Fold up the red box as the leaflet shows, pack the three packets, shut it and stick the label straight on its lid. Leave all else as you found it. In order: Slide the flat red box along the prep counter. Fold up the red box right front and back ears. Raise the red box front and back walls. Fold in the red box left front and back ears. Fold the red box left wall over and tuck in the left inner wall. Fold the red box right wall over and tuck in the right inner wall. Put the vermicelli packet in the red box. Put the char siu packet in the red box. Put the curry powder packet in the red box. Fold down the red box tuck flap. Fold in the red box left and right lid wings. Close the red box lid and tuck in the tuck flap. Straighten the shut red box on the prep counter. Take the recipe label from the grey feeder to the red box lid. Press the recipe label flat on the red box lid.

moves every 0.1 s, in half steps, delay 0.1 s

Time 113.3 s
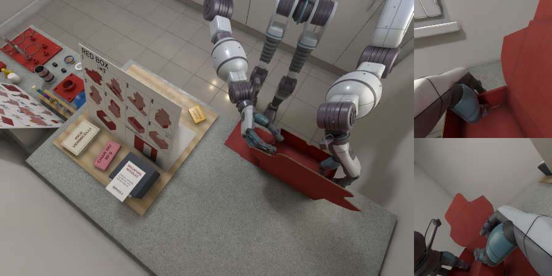C568 R559670315577508436438481424037t525530653i530587654m507588655e512665479 L604682283479592468416500554007t526455651i534428654m506427651e668663397

Lt500502500i501497500m500497500
Lt498507501i500490500m500492501
Lt496513502i498488500m500489502
Lt495514501m500491502
Lt495511501i497496500
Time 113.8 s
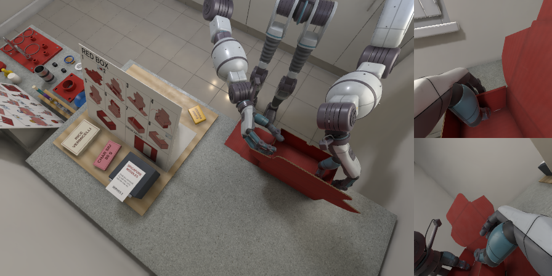C568 R559670314577508436438481424038t524529653i530587654m507588655e512665479 L604682283479592468416500555032t523469653i532416654m506416653e668663397

Lt496507501m500499501
hold
Lt498500500
L500506500t499498500
Lt500496500i499499500
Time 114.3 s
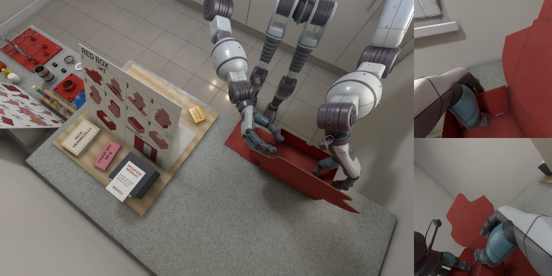C568 R559670314577508436438481424038t524529653i530587654m507588655e512665479 L604682283479592468416500555040t519476654i531415654m506415654e668663397

Lt500495500
Lt501495499
Lt501495499
Lt501495499
hold
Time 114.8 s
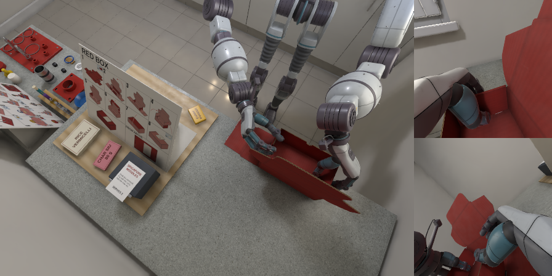C568 R559670314577508436438481424038t524529653i530587654m507588655e512665479 L604682283479593468416500555036t520471653i530414654m506415654e668663397

L502506497t501496500
L504506498t501496500
Lt502496500
L501504498
hold
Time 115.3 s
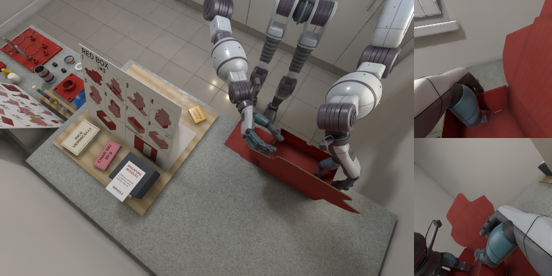C568 R559670315577508436438481424038t524529653i530587654m507589655e512665479 L604683283479593468416500555033t521469653i530414654m506415654e668663397

hold
L505506503490500508500t501498500
L509510509478500514500m500502500
L511512515472500519500t500499500i500504500m500505500
L510508514471500521500t499500500
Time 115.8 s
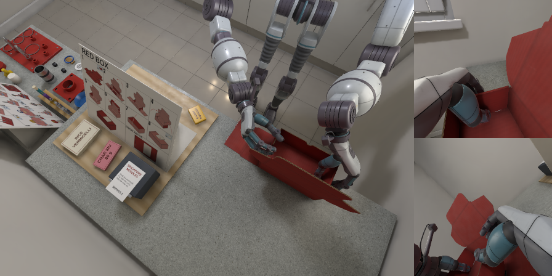C568 R559670315577508436438481424038t525529653i530587654m507589655e512665479 L605683284472586457416500555031t523468653i530415654m506417654e673666404

L506504509481500513500m500505500
L501502506492500504500t499500500i500504500m500505500
Lm500505500e510498500
L500500500i500504500m500505500
L501498498i500504500m500505500
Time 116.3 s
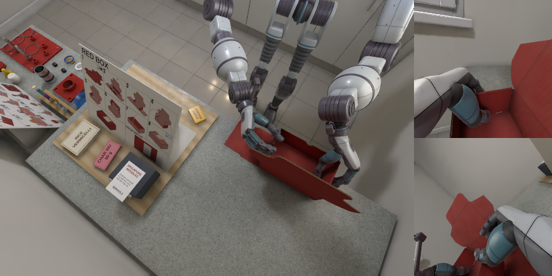C568 R559670315577508436438481424038t525530653i530587654m507588655e512665479 L605683285467580450416500555026t522469654i530421654m506425654e677668409

L501498498i500504500m500505500
L498496499i500504500m500505500
L498494499i500504500m500505500
L500494500i500504500m500500499
L501496498i500504500
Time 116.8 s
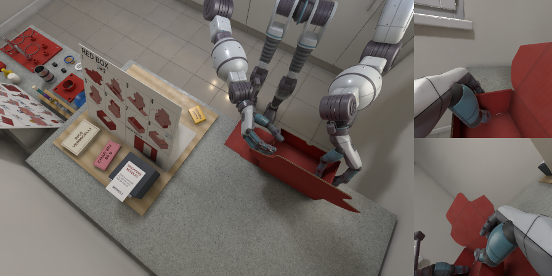C568 R559670315577508436438481424038t525530653i530587654m507588655e512665479 L605681285467580450416500555021t521470654i529428654m505429655e677667409

Li500504500
Li500505500
L498502499t501488498i500504499m500502500
Lt502474493i500512494m501507497
Lt504462487i499520490m501511495
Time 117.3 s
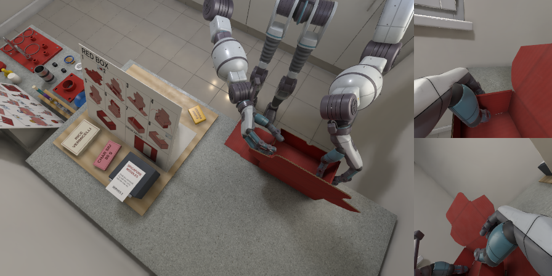C568 R559670315577508436438481424038t525530653i530587654m507588655e512665479 L606681285467580450416500555009t522461652i530432654m506430654e677667409

Lt503468488i499523489m501512494
Li500523490m501512495
L500510500i500523489
L498518499m500512494
L497522500
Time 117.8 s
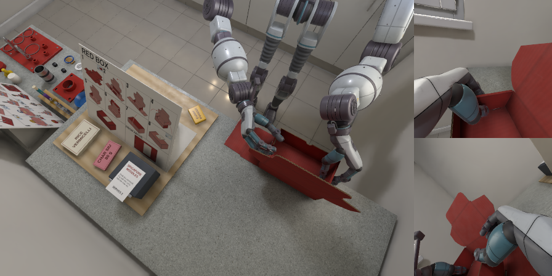C568 R559670315577508436438481424038t525530653i530587654m507589655e512665479 L606682285467580450416500555003t522457652i528434653m506433653e677668409

R500510500 L497522500
R500498500
R501482498i500501500 L497522500t504470486i501521490m501510495
R503464500t498497500i500502500m499500499
R503454502500498500500t499495500i500504500m500503499
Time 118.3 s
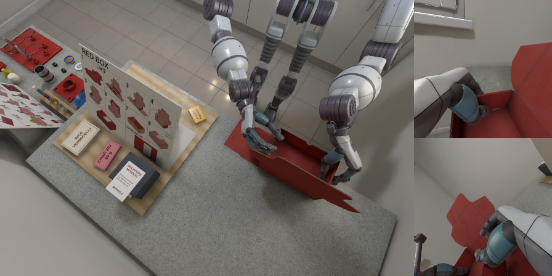C568 R559666315577508436438482423039t522529653i530588654m506588655e511665480 L606682285467579449416500555003t521457651i526434653m505433653e677668409

R504466501500494507500t499494500i500505500m500505500
R508480496497490515500
R513486492493486524500
R519484491491484530500
R517482490491482533500
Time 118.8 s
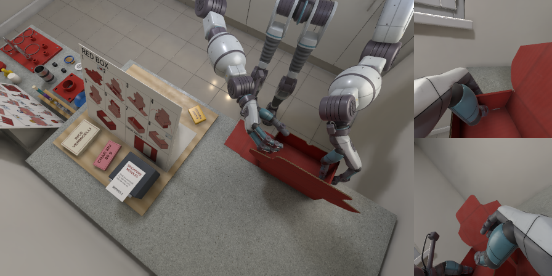C568 R563660315580518443449470419049t521523653i530593654m506593654e500658475 L606682285467579449417500555003t521457651i525434653m505433653e677668409

R519482491493480534500
R519482491493480534500
R519484491494480533500
R520484489494482533500
R520486485493482534500
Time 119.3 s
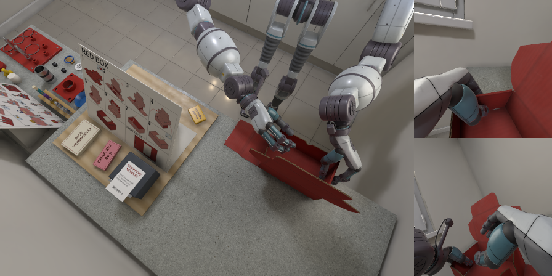C568 R568657314580539454474453416049t521523653i530593654m506593654e483640462 L606682285467579449416500555003t521457651i525434653m505433653e677668409

R524490480491480533500
R521492473491480533500
R522494469493480534500
R524494466493480534500
R525496464493482534500
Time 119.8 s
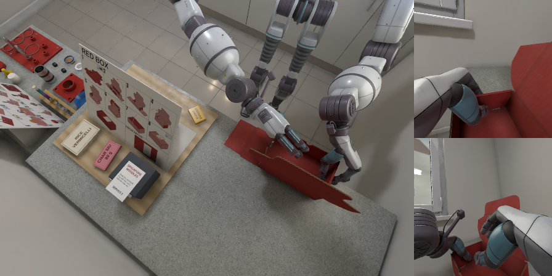C568 R574655308572559463505443418049t521523653i530593654m506593654e475618443 L606682285467579449416500555003t522457651i525434653m505433653e677668409

R527498465494482533500
R529496466494482533500
R527496465493482534500
R527502465493482534500
R528506464493482534500
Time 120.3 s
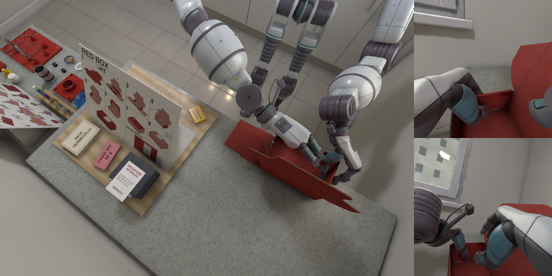C568 R580656300557576469535443426049t521523653i530593654m506593654e478595423 L606682285467579449416500555003t522457651i525434653m505433653e677668409

R529512462493482534500
R530518460493482534500
R530522457493482534500
R530526457493482534500
R530526457493482534500
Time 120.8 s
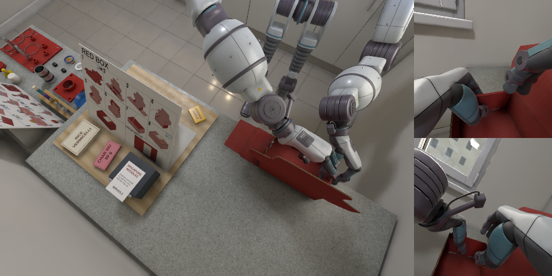C568 R587661290537588471562453438049t521523653i530593654m506593654e492577404 L606682285467579449416500555003t522457651i525434653m505433653e677668409

R530528460494482533500e577456442
R527524465495486528500e569466453
R521520473495490521500
R510510482496494512500
hold
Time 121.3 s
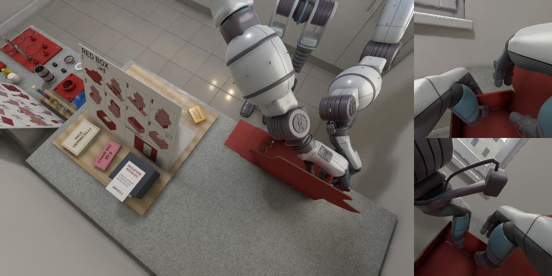C568 R592666282521593470578465448049t521523653i530593654m506593654e508569394 L606682285467579449417500555003t522457651i526434653m505433653e677668409

hold
R501502498
hold
hold
R502504497
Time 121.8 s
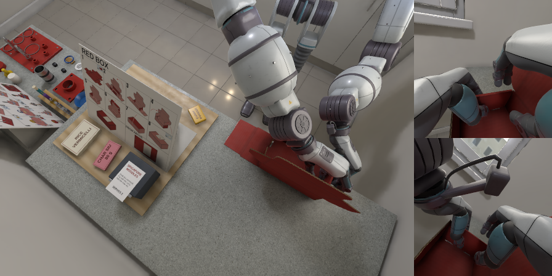C568 R592666282521593469578465448049t521523653i530593654m506593654e508569393 L606682285467579449417500555003t522457651i526434653m505433653e677668409

R501506496
hold
R500504497
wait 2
R493512503
R489520505
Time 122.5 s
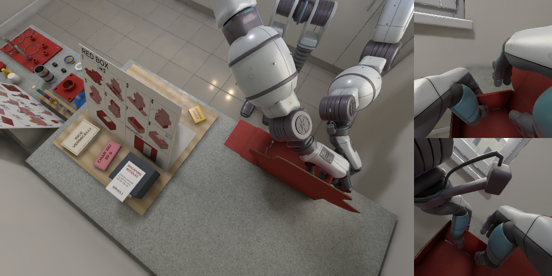C568 R592667282521593469578465448049t521523653i530593654m506593654e508570394 L606682285467579449417500555003t522457651i526434653m505433653e677668409

R490526503
R496524499
R498524499 L496526502
R498526499 L496530502
R497530500502500501500
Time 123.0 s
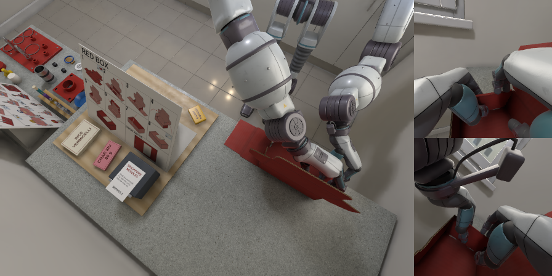C568 R591671283522593469578465449050t521523653i530593654m506594654e507574395 L606682285467579449416500555003t522457651i526434653m505433653e677668410

R496534499 L497530500503500500500
R497534498 L497530500
Rm501496500
Rm501495500
Ri501496501m501494500
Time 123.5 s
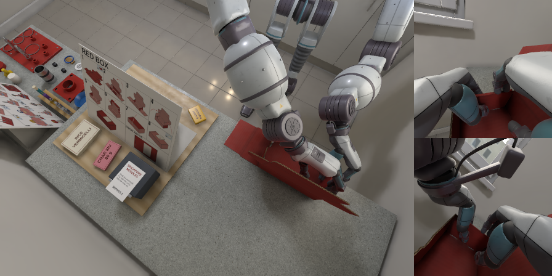C568 R590672283523592468577462449054t521523653i529596654m505597654e506578396 L606683285467579448417501555003t522456651i526434653m505433652e677668410

Ri501495501m501493500
Ri501494501m501492501
R501530496m501491500
Ri501493500m501491500
R500536497m501490500
R500540497m501490499
